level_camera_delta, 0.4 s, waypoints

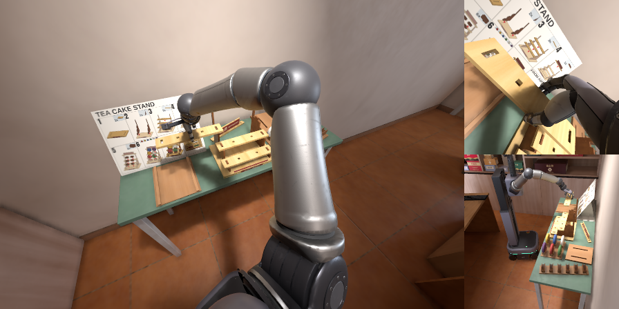R -171 404 496, 0 100 0, -38 -1 92, 48, tips 13 8 105, 20 69 105, 5 69 105, -8 35 48. Base. Head -39 47. Camera 610, 0 73 69, 100 0 0

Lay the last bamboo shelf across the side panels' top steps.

R599477544500499500485t502527495i499485498m500486497r499501499 B500500500
